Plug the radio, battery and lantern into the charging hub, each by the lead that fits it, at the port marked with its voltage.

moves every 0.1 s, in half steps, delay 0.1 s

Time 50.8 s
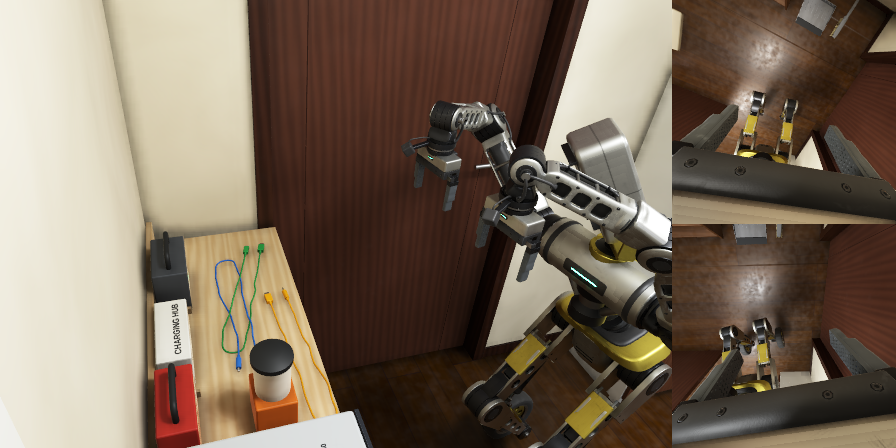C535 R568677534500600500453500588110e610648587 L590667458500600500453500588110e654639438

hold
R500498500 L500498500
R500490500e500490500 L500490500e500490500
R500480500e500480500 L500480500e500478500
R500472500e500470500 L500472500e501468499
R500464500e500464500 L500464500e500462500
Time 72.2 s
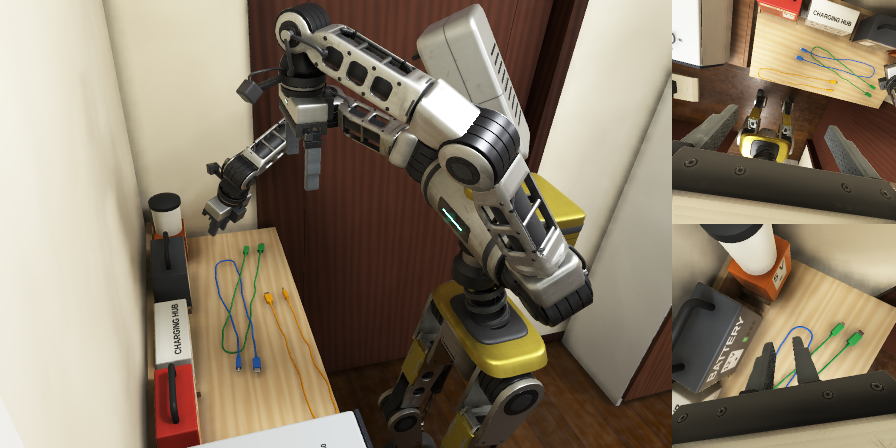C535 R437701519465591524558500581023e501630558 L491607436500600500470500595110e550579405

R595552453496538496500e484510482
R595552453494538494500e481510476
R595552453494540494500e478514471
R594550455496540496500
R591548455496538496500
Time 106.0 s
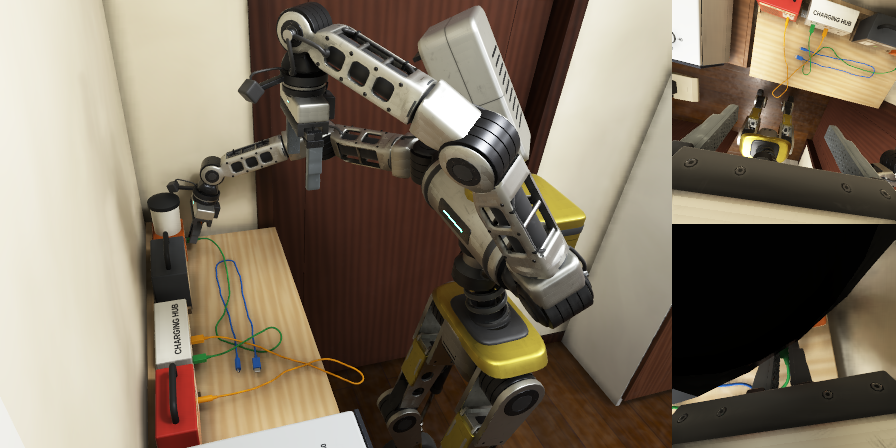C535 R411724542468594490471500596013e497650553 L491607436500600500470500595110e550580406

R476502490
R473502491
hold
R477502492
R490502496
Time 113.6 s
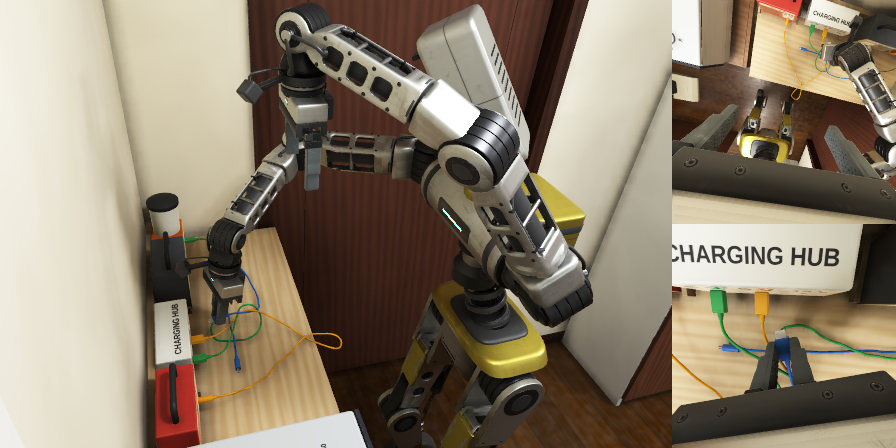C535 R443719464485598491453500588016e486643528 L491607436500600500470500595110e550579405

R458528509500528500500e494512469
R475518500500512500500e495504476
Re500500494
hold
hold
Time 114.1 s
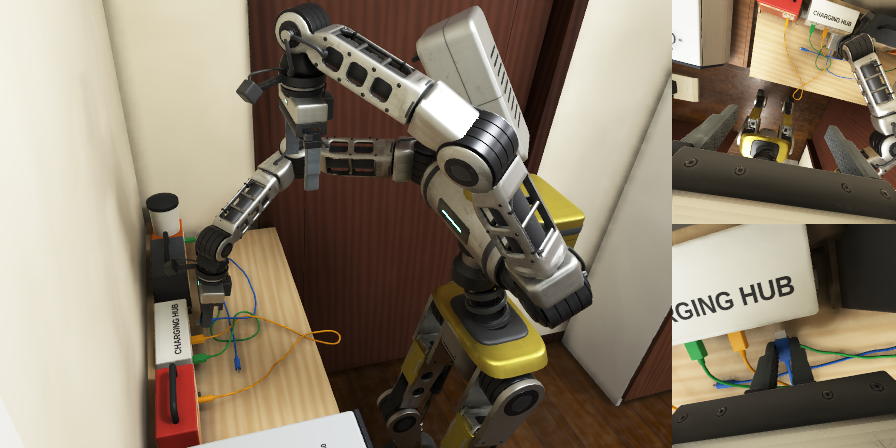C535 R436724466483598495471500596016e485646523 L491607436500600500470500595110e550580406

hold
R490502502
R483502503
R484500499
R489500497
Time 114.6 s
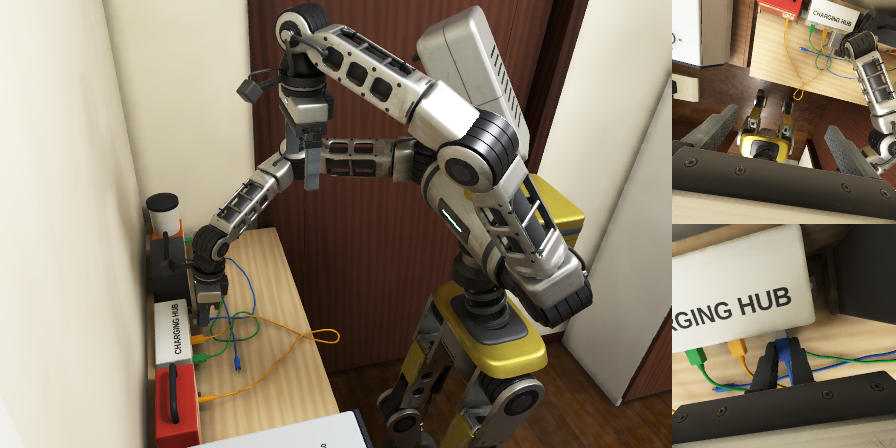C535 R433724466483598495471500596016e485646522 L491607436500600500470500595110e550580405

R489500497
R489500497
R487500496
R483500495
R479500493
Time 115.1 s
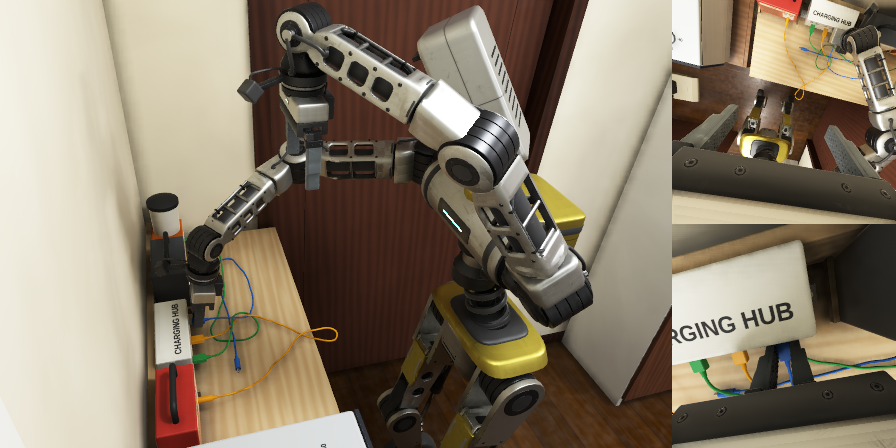C535 R431724466484599496471500596016e485647519 L491607436500600500470500595110e550580405

R476500490
R473500491
R473500491
hold
hold
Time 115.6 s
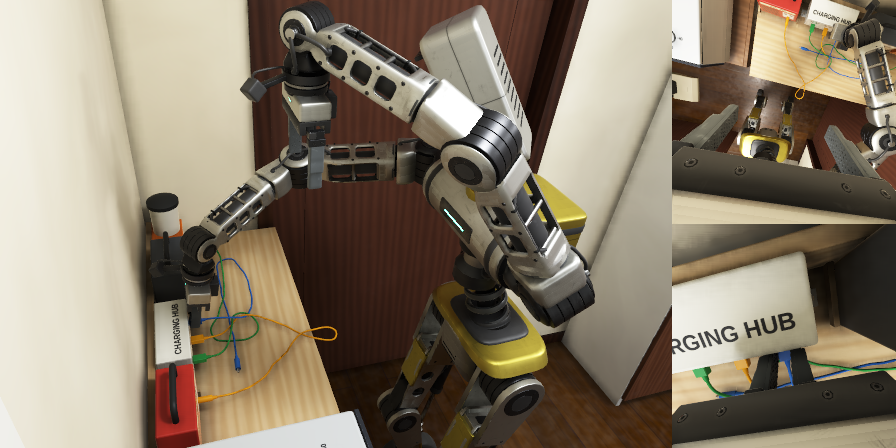C535 R430724465486599497472499596016e485649516 L492606436500600500470500595110e550580406

R489500495
R501500499
R504500499
hold
R503500500
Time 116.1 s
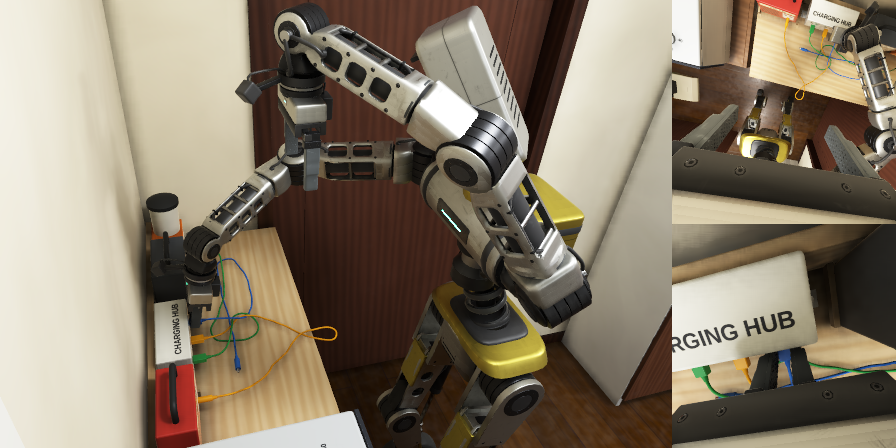C535 R430724465483598495472500596016e485648519 L490607436500600500470500595110e550580405

hold
R503500500499500499513
hold
hold
hold
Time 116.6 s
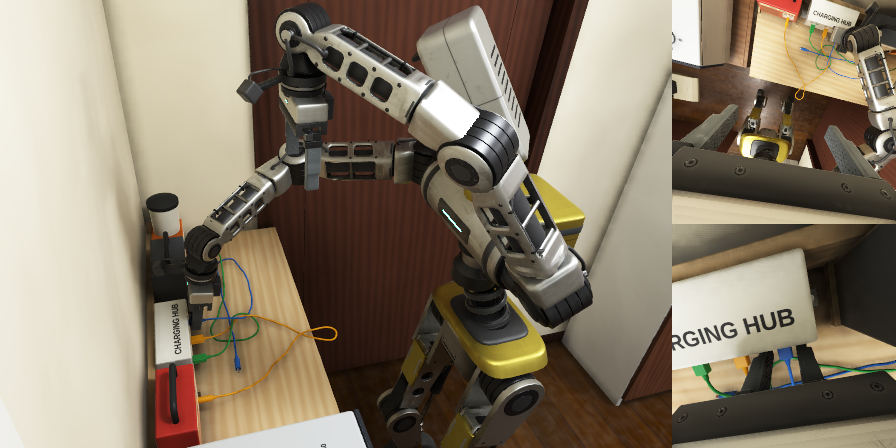C535 R430724465483598495472500596029e485648519 L491607436500600500470500595110e550580405

R501496499
R506476497500494500500
R513460493500484503500
R522468480499464504500
R533488468497446506492e500488514
R538496461496436507500e503492517
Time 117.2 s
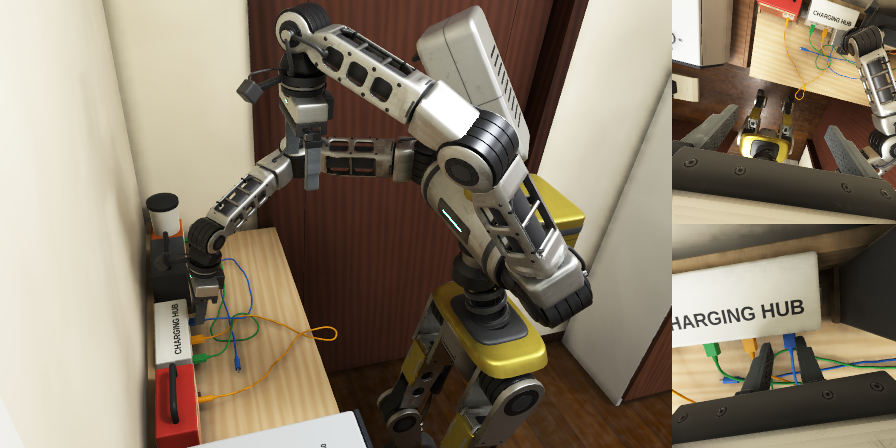C535 R432719464483598493463500593029e485645522 L491607436500600500470500595110e550580405

R540498461494432506500e502498513
R540498461493432504500
R542500460493432504500
R543502461493432504500
R543504461492434503500
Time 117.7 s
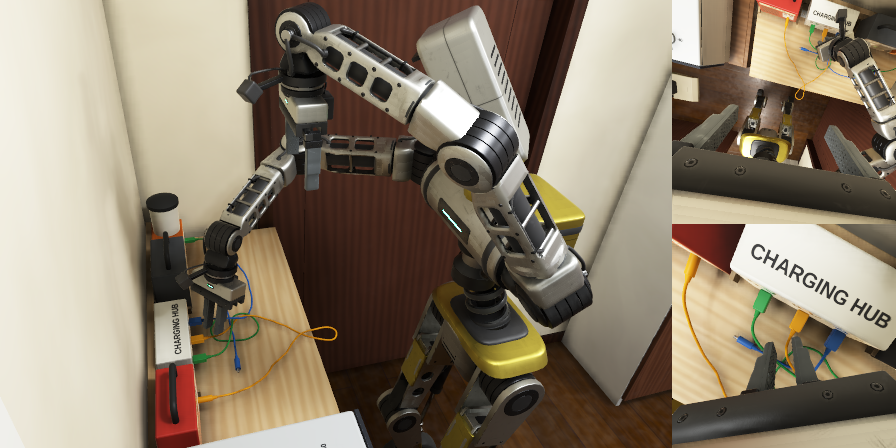C535 R444718452487596477413500549021e486645525 L491607436500600500470500595110e550580406

R543506461493434502500
R543512464493434502500
R534522474494448500500e500518486
R522528483494468500500e498516484
R511520491497484500500
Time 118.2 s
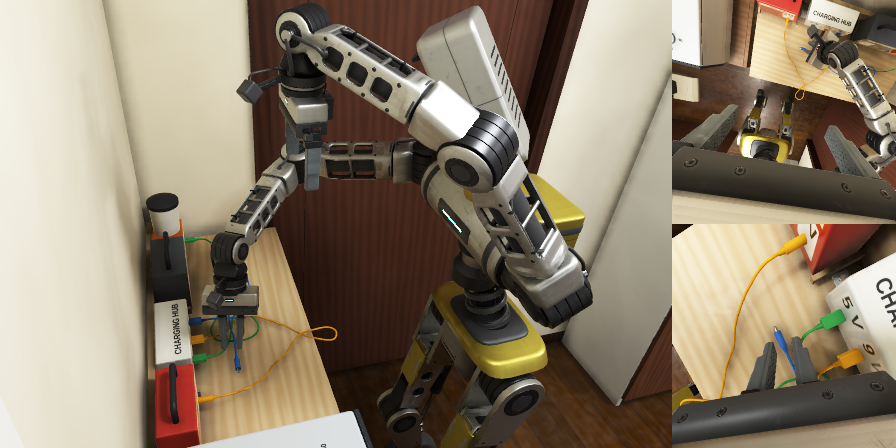C535 R455720444501595467400500496021e486650523 L491607436500600500470500595110e550580406

R503508497
hold
hold
R500522500500502500500
R500544500500504500500
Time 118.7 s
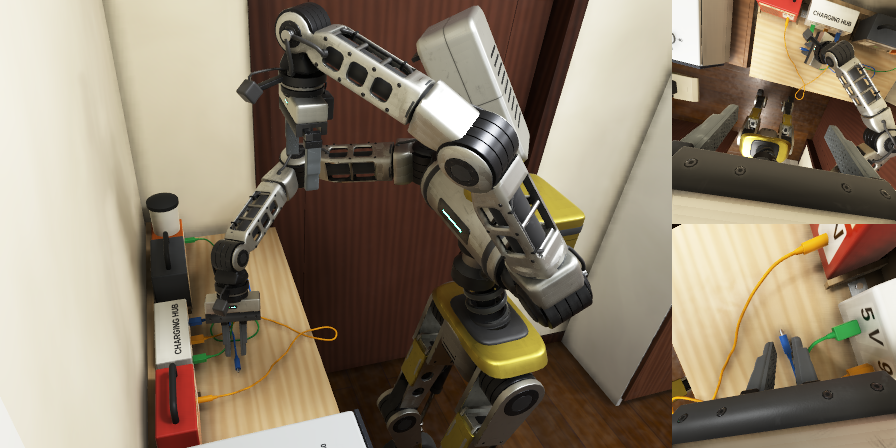C535 R457724442505594466401500486021e486652522 L491607436500600500470500595110e550580406

R500546500500504500500
R500534500
R500520500
hold
hold
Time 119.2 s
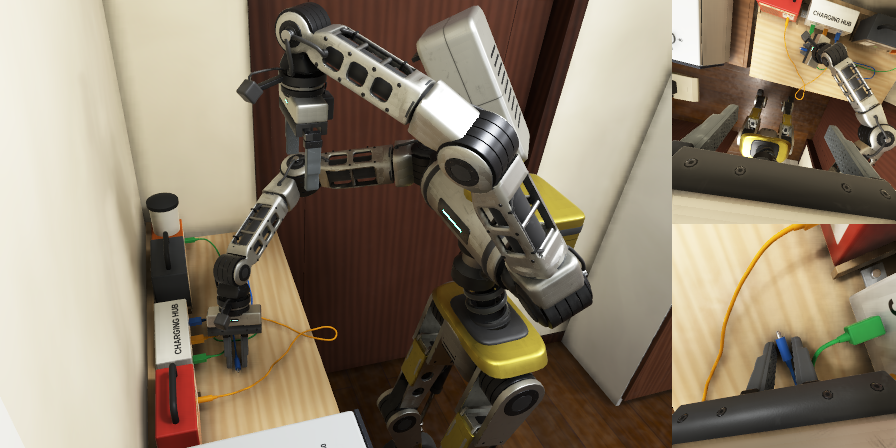C535 R457733442504594466401500488021e487657521 L491607436500600500470500595110e550580405

R500500500500500500479
hold
hold
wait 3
R500478511500508500500
R499458527500518500500
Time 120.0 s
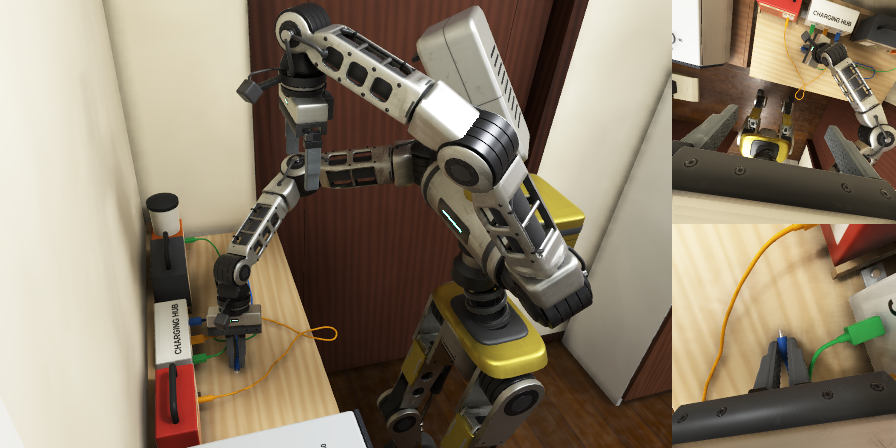C535 R457733442504594466401500488010e487657521 L491607436500600500470500595110e550580405

R499464558500538500500
R497482586501556499500e517468583
R493490599499564499500e524470587
R489492601499568499500
R477492598501568499500
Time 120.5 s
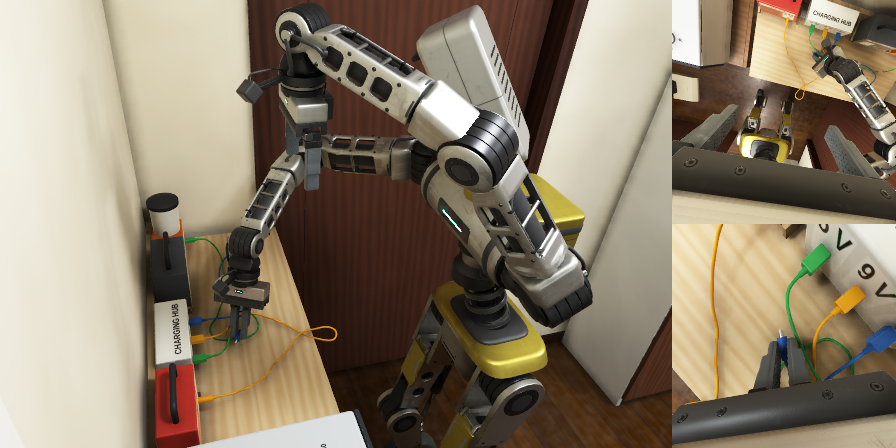C535 R456725459490594467404500527010e490649539 L491607436500600500470500595110e550580406

R463490592501568499500
R449492587500570500500
R439492586500570500500
R432492584501568499500e507488513
R430494577503564500500
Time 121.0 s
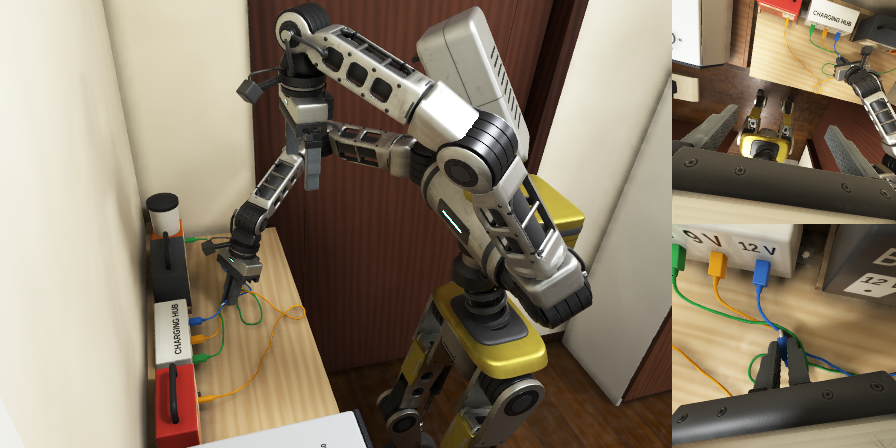C535 R444723484473594479440501580010e496647553 L491607436500600500470500595110e550580406

R437502548501546501500
R449512521500524500500
R469510506500510500500
hold
hold
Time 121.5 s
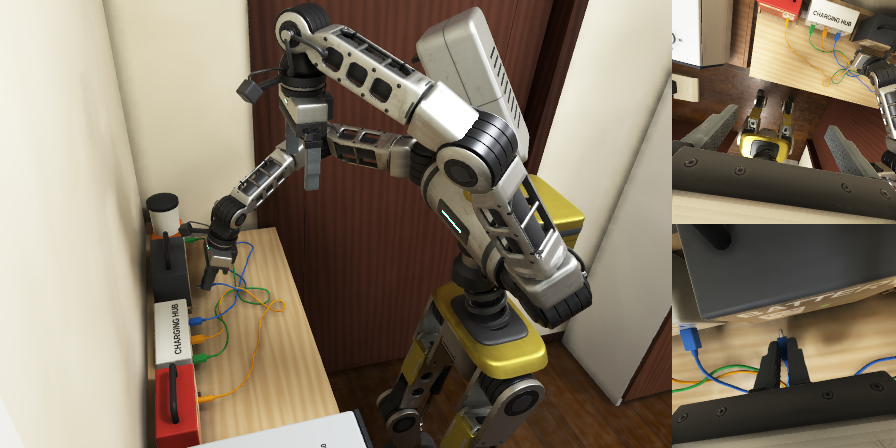C535 R429724495468594490472500596010e495647549 L491607436500600500470500595110e550580406

hold
R492500503
R483502509
R483502506
R487500499
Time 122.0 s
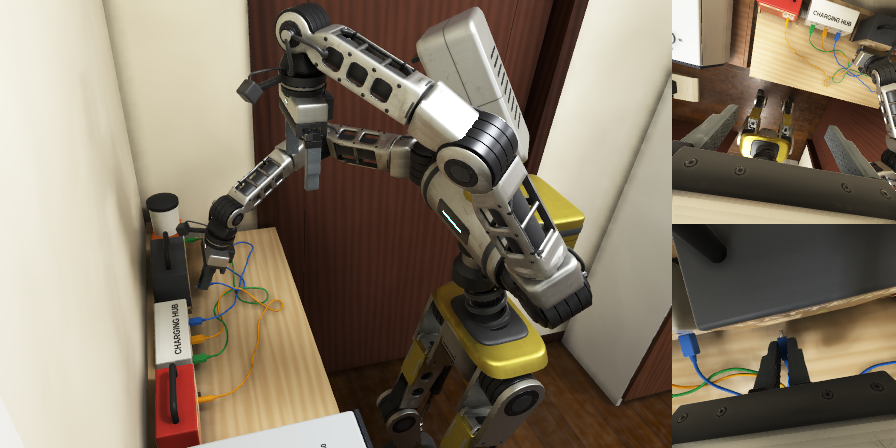C535 R428724496467594490472500596010e494648549 L491607436500600500470500595110e550580406

R489498495
R489500497
R487500496
R483500495
R479500493
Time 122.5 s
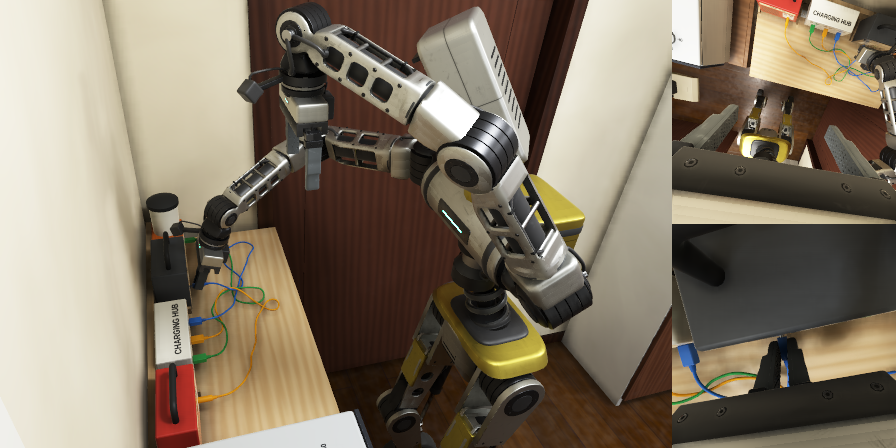C535 R425724496468594491472500596010e493648546 L491607436500600500470500595110e550580406

R476500493
R473500491 L496502499
R473500491
R473500491
R476500490
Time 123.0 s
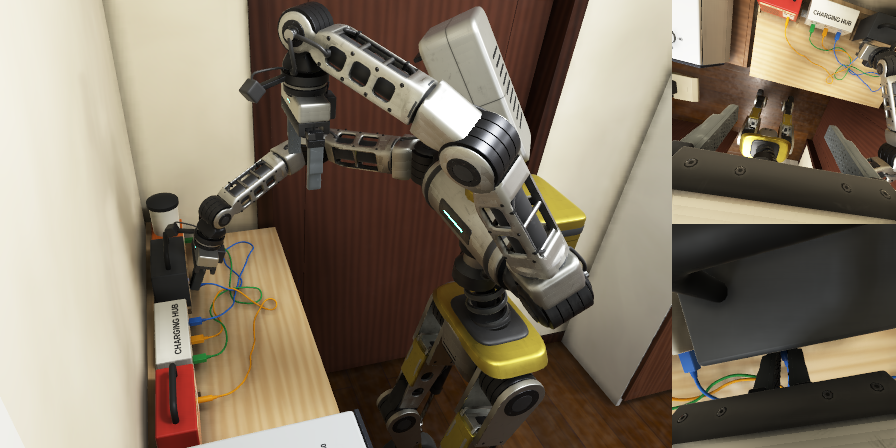C535 R423724495470595492472500596010e492649543 L492606436500600500470500595110e550580406

R489500495
R501500499
R504500499
hold
R503498500
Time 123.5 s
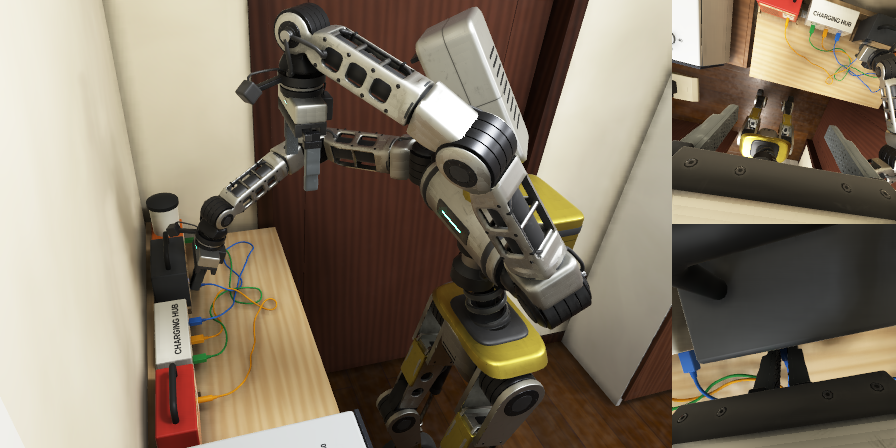C535 R423724495468594491472500596010e492649545 L490607436500600500470500595110e550580406

hold
R500500500500500500500
hold
hold
hold
R501500501500500500513
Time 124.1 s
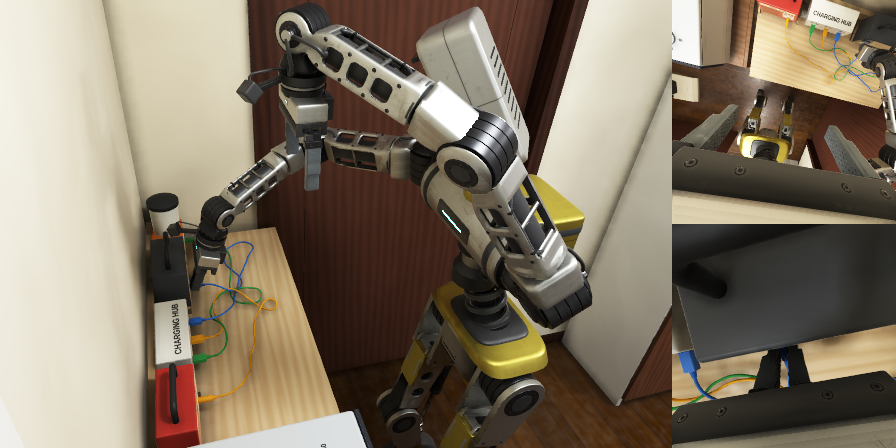C535 R423724495467594491472500596010e493649545 L491607436500600500470500595110e550580406

hold
hold
hold
R500498500
R510478501
R523454505500500500537
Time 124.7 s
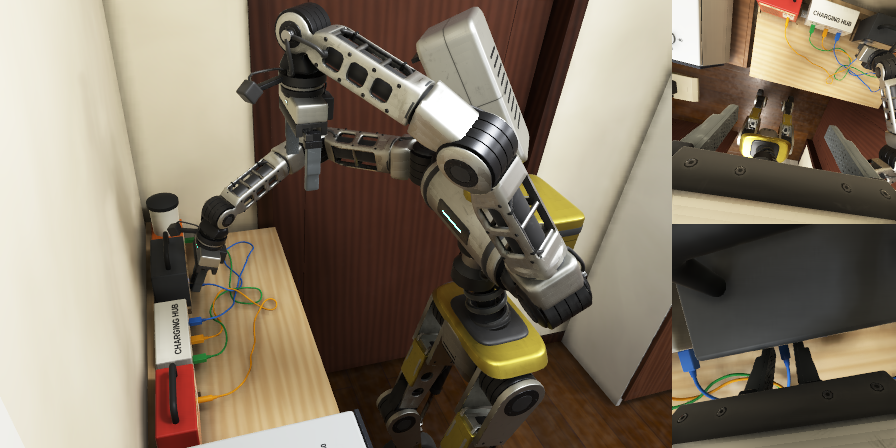C535 R423724496467594491472500596023e493649546 L491607436500600500470500595110e550580406

R545436511
R567432517
R565442519
R550458515
R528478508
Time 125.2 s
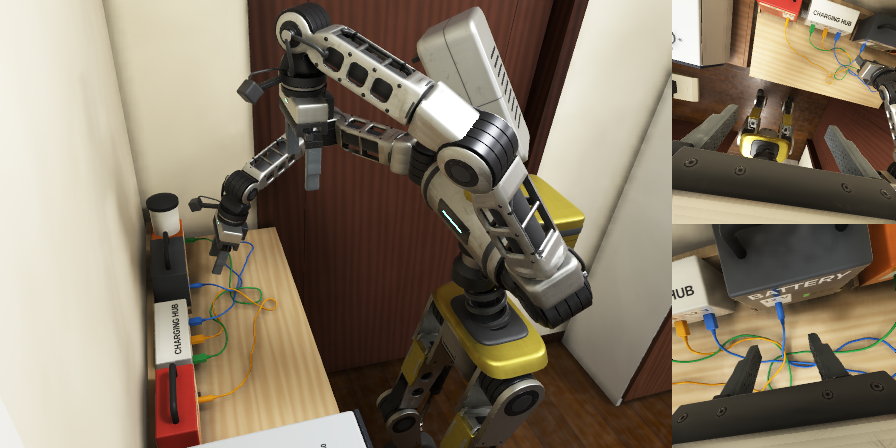C535 R437708500467594491472500596060e500642558 L491607436500600500470500595110e550580406

hold
R500500500
hold
hold
hold
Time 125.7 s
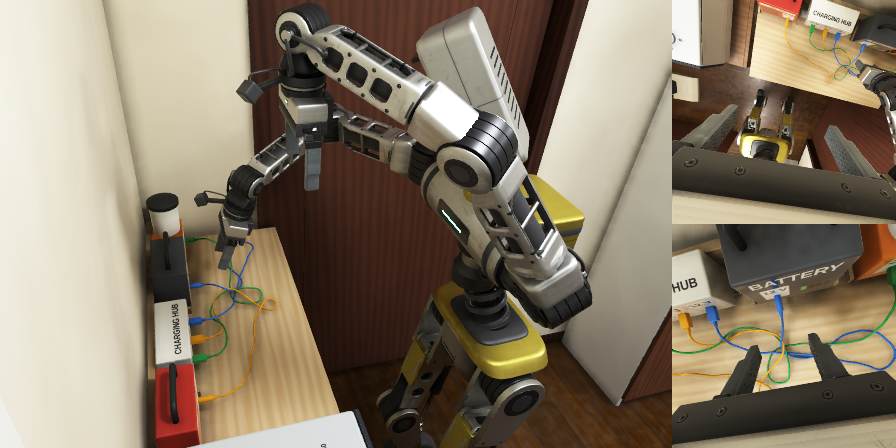C535 R439706500467594491472500596060e502641561 L491607436500600500470500595110e550580406

hold
hold
hold
hold
hold
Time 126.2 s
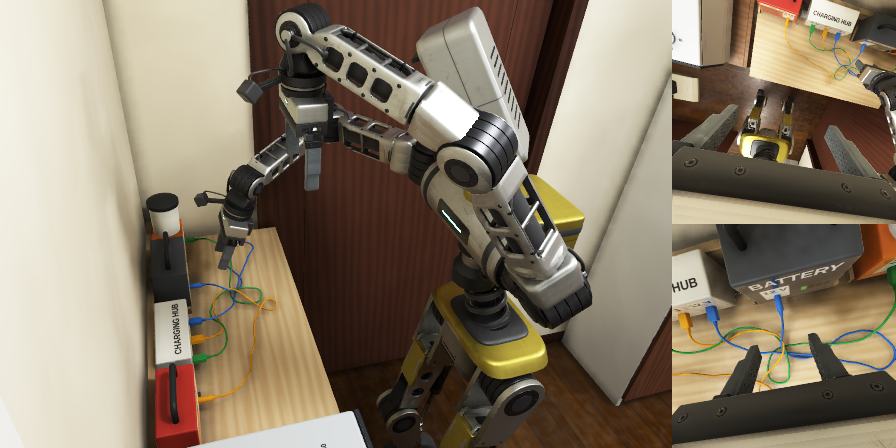C535 R439706500467594491472500596060e502641561 L491607436500600500470500595110e550580406

done
